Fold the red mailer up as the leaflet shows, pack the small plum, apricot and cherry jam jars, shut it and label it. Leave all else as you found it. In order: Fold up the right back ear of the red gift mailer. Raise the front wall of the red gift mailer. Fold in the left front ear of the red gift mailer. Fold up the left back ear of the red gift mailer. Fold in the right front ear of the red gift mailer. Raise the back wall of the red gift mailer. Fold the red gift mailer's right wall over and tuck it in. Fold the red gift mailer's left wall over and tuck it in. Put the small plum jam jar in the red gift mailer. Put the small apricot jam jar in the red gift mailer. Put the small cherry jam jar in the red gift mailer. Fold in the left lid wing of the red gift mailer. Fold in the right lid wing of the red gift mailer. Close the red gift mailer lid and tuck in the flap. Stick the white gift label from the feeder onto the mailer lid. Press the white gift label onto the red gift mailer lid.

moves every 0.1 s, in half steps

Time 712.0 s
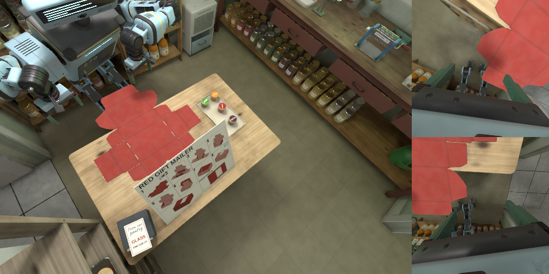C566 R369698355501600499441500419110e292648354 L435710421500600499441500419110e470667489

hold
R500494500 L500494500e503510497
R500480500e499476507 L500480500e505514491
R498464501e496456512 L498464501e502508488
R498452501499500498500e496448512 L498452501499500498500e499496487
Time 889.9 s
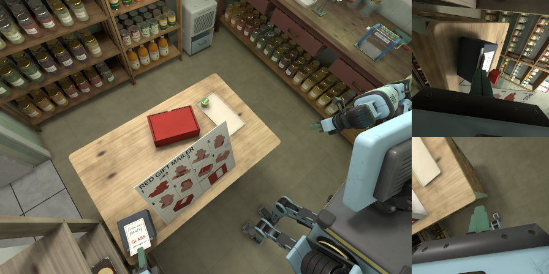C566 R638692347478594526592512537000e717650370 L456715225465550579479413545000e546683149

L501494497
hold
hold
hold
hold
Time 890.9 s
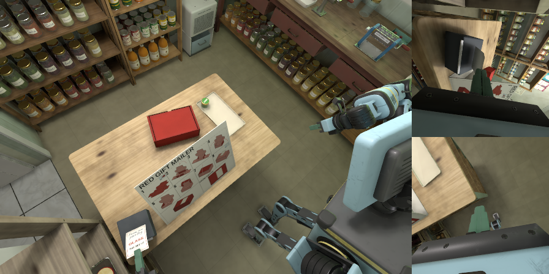C566 R638692346478594526592512537000e717650370 L457698225465550579479414546000e546680149

L564442504491496495500
L587464505491496493500
L599482509488496492500e543518469
L601492519487494490500e536516477
L598492528487494490500
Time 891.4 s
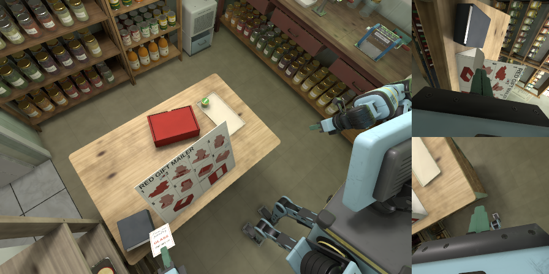C566 R638692346478594526592512537000e717651370 L479691227464560572472420553000e556684141

L593492541485494491500
L589492552485494489500
L585492558485494489500e476484514
L584492561485494489500e462480524
L582490561485494489500e453474533
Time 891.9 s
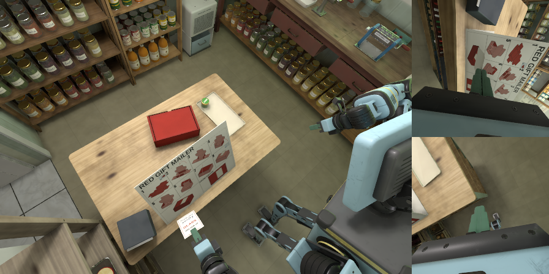C566 R638692346478594526592512537000e717650370 L506689242466574558460433562000e553679143

L582490561485494489500e443470545
L582488561485492489500
L581490559485492489500
L581492559485494489500
L582490561485494489500
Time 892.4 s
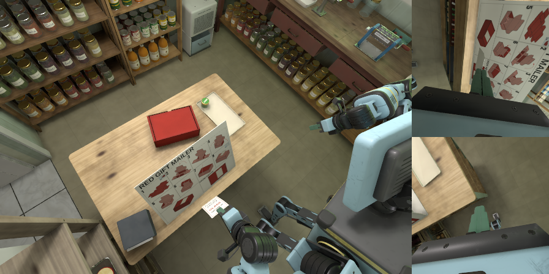C566 R638692346478594526592512537000e717650370 L527686256470584546451445568000e536669160

L582490561485492489500
L582490561485492489500
L584490561485492489500e462436622
L580488558487492490500e477436618
L568490550488494492500e488448602
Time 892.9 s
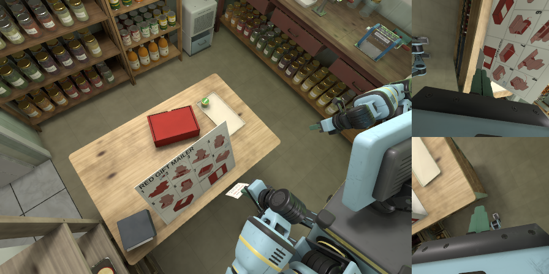C566 R638692346478594526592512537000e717651370 L550683272475592531441460571000e524653192

L555494540491496493500
L531496522496498495500
hold
hold
hold
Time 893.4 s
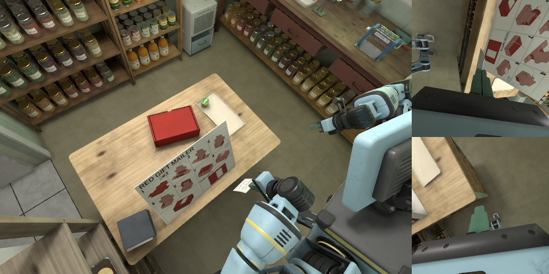C566 R638692346478594526592512537000e717651370 L557682277478594526439466571000e524648203

L501500502
B500499501
B500497503
B499495505
B499494507
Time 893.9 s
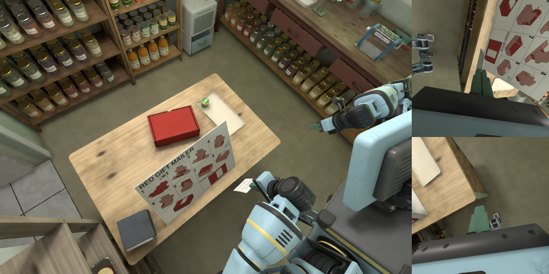C566 R638692347477594526592512538000e717651371 L558682277477594526438466570000e525648203

B499492509
B499490510
B499488512
B499487514
B499485517
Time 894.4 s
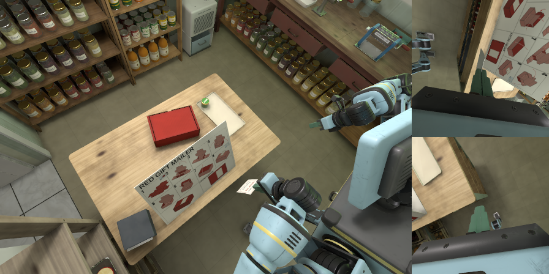C566 R639692349476594524590512542000e716651377 L561682276476594525435466567000e531648200

B499483518
B498481520
B498480522
B498478524
B498477525
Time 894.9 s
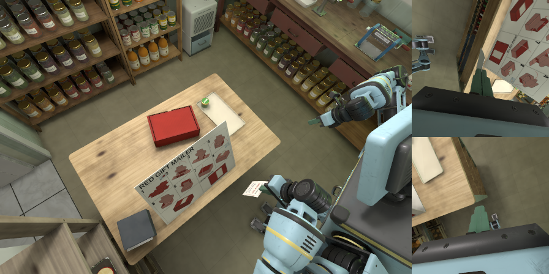C566 R638692354474594522586512550000e713651387 L568682274474594523429465562000e543648196

B498475526
B498474528
B498472530
B497471531
B497470532
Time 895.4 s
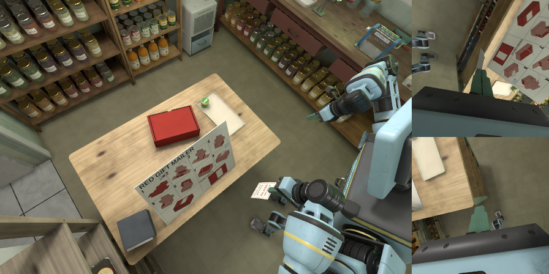C566 R637692360472594519580512559000e708651401 L576682273472594520423465554000e560648193

L500500500 B498468534
B498467535
B497466536
B497466537
B498465538
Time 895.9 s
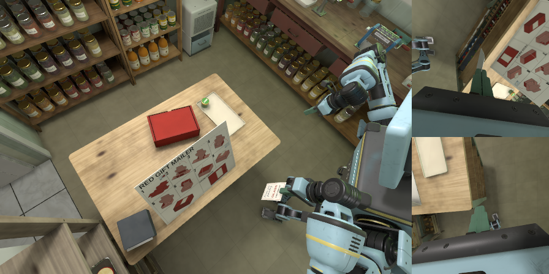C566 R636692366470594516572512568000e700651417 L586682272469594516417465544000e582648191

B498463539
B497462540
B497462541
B497462541
B497461542
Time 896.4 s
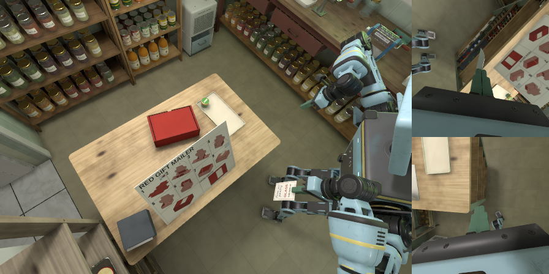C566 R632692375467594510559512580000e688651434 L599682274467594511411465529000e606648192

B497460542
B498460543
B498460543
L498500501499500498500 B497460543
B497460543
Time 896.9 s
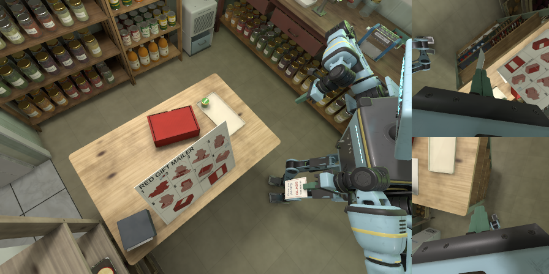C566 R627692382466594505545512588000e673651450 L611682277466594505407466514000e631648198

L502500499 B497459544
B497459544
B497460543
B497460543
B497460543
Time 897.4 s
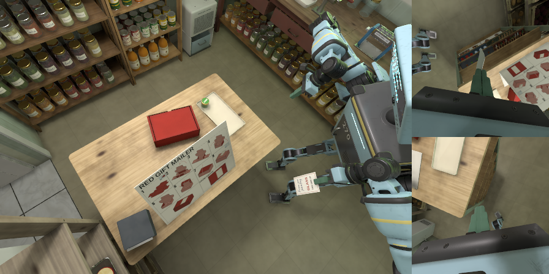C566 R621692389466594499530512595000e655651463 L623682282466594499406466498000e656648208

B498460542
B498461542
B497462541
B497462541
B497463540
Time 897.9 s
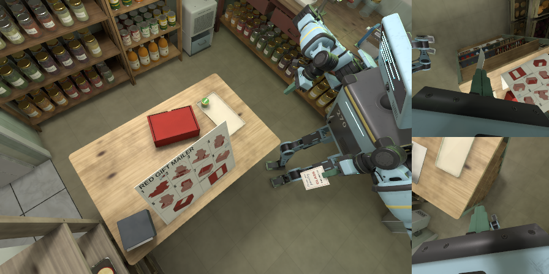C566 R615692394466594494515512598000e636651473 L633682289467594494407466483000e678648221

B497464539
B497464538
B498465537
B498466536
B498468534
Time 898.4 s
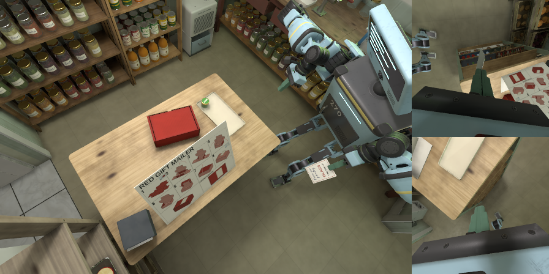C566 R608692398468594489501512599000e617651479 L641682297468594489411466470000e695648236

B497469533
B497470532
B498471531
B498472530
B498474528
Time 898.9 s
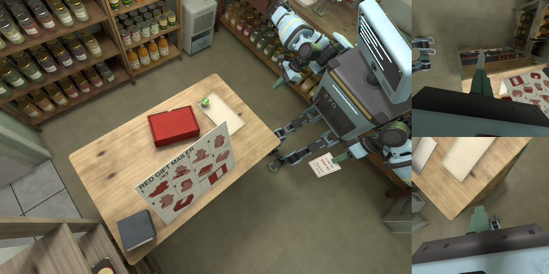C566 R602692400469594485489512599000e601651482 L647682304469594486415466460000e708648250

B498476527
B498477525
B498478523
B498480521
B498482520
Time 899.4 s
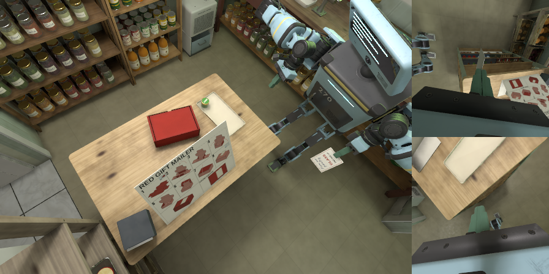C566 R597692402471594483480512597000e589651483 L650682310471594483419466452000e717648262

B498483518
B499485516
B499487514
B499488512
B499490511
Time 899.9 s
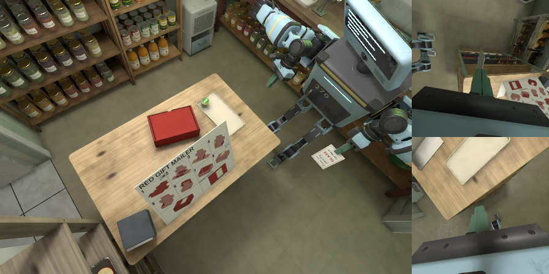C566 R594692402472594481474512596000e581651483 L653682313472594481422466448000e722648270

L500500500 B499492509
B499494506
B500496504
B500498503
hold
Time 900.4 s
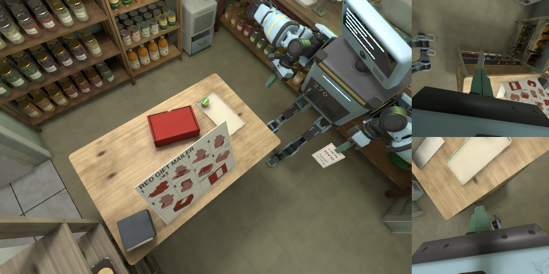C566 R593692402472594480473512595000e578651483 L653682314472594481423466446000e724648273

B500499500
B500497501
B499495502
B499493503
B499492503
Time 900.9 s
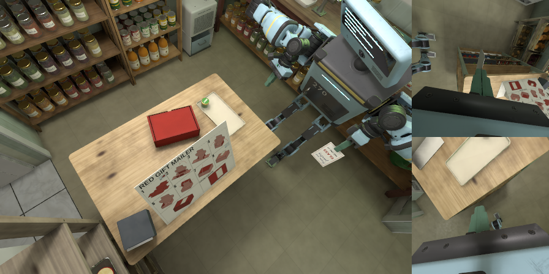C566 R592692404472594480472512595000e577651484 L653682316472594481423466446000e723648275

B499490504
B499489505
B498487506
B498485506
B498484506
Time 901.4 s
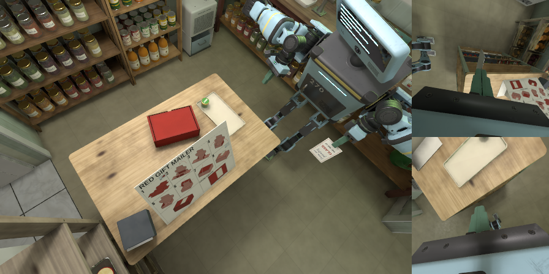C566 R589692408472594480470512595000e572651487 L652682321473594480424466444000e723648282

B498483507
B498481508
B498479509
B497477509
B497476510
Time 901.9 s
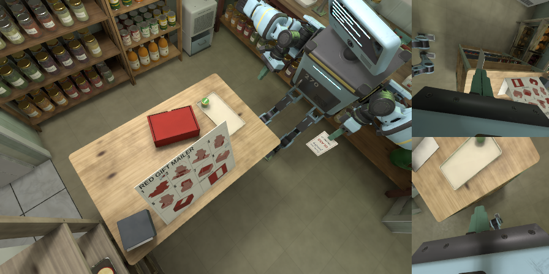C566 R584692414473594479467512594000e565651493 L649682330473594479426466442000e722648292

B497475511
B497474511
B497473511
B497471512
B497470513
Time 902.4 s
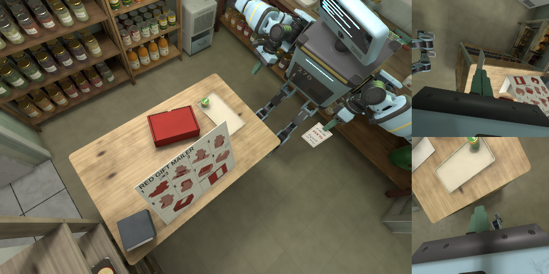C566 R577692422474594478463512592000e554651500 L646682341474594478429466439000e720648306

B497469513
B496468513
B496467514
B496466514
B496465515
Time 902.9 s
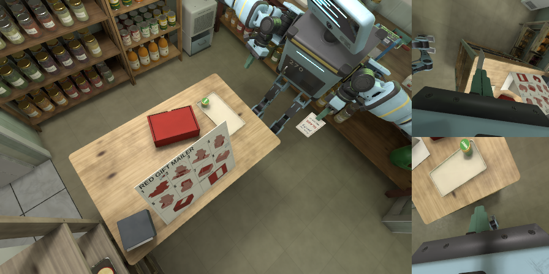C566 R569692430475594476459512590000e541651508 L641682352475594477432466435000e717648322

B496464515
B496463515
B496463515
B496462516
B496461516
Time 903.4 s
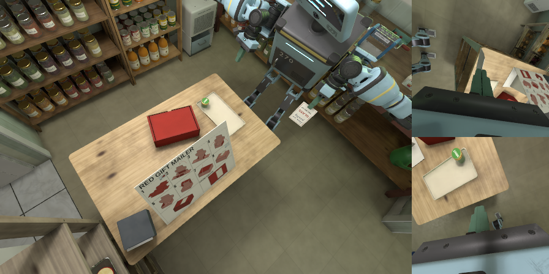C566 R557692441477594475453512587000e526651516 L634682368477594475436466431000e712648341

B496461516
B496461517
B496460517
B496459517
B495459517
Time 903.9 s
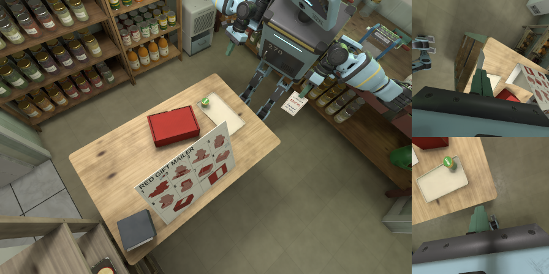C566 R544692451478594473447512584000e509651523 L626682383479594474441466427000e706648361

B495460517
B496460517
B496459517
B496459517
B496459517
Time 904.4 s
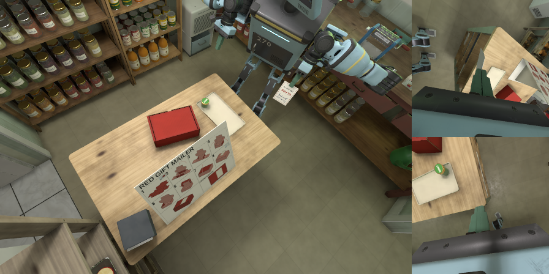C566 R531692460480594472442512581000e491651530 L617682398480594472445466423000e698648381

B495460517
B495460516
B496460516
B496461516
B496461516
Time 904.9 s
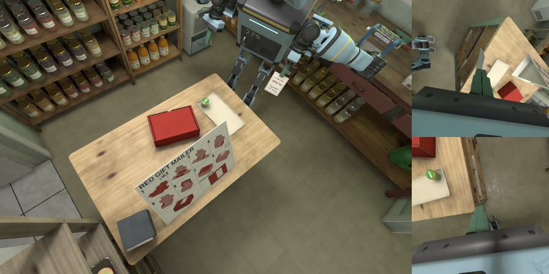C566 R517692468482594471437512577000e473651536 L607682412482594471450466420000e689648400

B496462516
B496462516
B496463516
B496464515
B496465515
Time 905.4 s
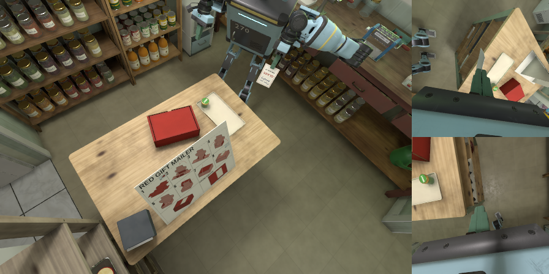C566 R504692475484594470432512573000e456651540 L597682424484594470455466417000e680648417

B496465514
B496466514
B496468514
B497469513
B497470512
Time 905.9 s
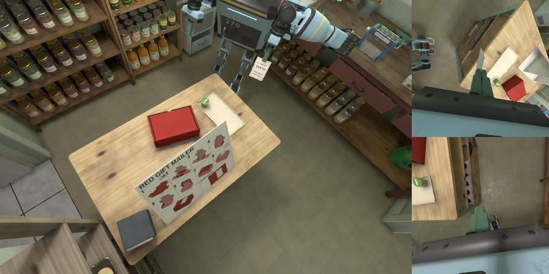C566 R492692481485594469429512569000e440651542 L588682434485594469460466415000e670648432

B497471512
B497472512
B497473511
B497474511
B497476510
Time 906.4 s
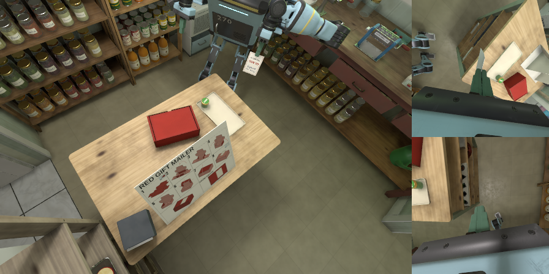C566 R482692484487594468426512566000e427651544 L580682442487594469463466413000e662648444

B497477510
B497479509
B498480508
B498482507
B498483507
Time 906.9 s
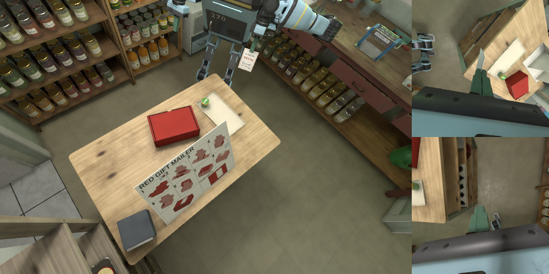C566 R475692487488594468424512564000e418651545 L574682448488594468466466412000e656648453

B498485507
B499486506
B499488505
B499490504
B499492503
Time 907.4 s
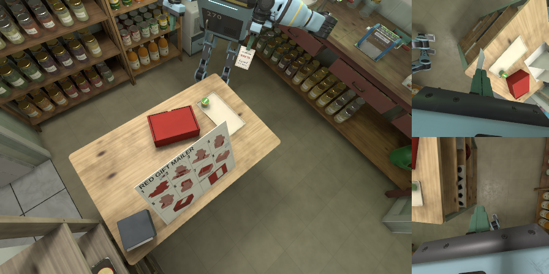C566 R470692488489594468422512562000e411651545 L570682451489594468468466412000e651648458

B499493503
B499494502
B499496502
hold
B501499501
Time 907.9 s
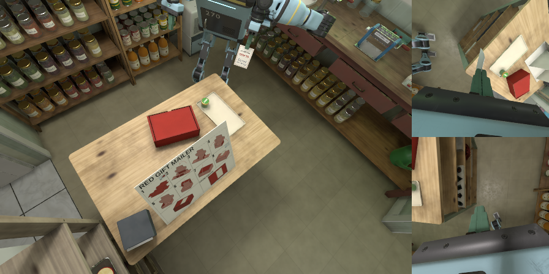C566 R469692489489594468422512561000e409651545 L569682453489594468469466411000e650648460

B502497502
B504494505
B506491507
B508487510
B510484513
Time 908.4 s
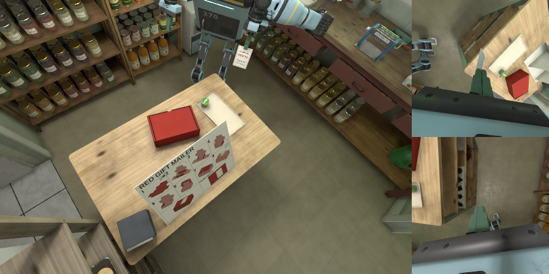C566 R465692486489594467420512559000e405651541 L566682452489594468471466411000e647648461

B512481515
B513479517
B515476519
B517474521
B519472523
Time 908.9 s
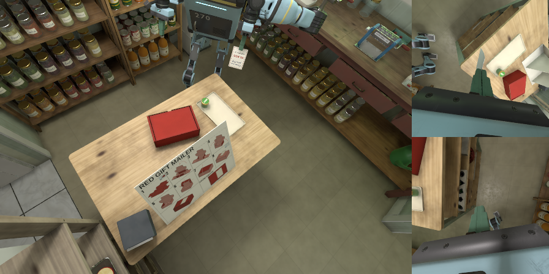C566 R457692477492594467417512554000e393651528 L560682450491594467477466409000e640648465

B520470525
B521468526
B522466527
B523465529
B524464530
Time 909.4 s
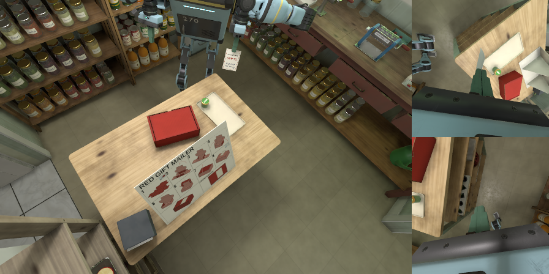C566 R445692461495594466411512544000e376651506 L550682445495594466487466407000e629648469

B525463530
B525462531
B525462531
B526462531
B526462531
